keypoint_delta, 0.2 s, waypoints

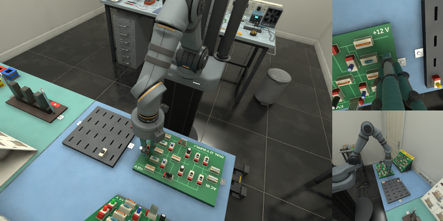R -16 615 359, 0 100 -1, -99 0 -12, 19. Base. Camera 1466, 7 73 68, 100 -9 0

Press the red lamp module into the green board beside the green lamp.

R500502500481500498519500502 B500500500
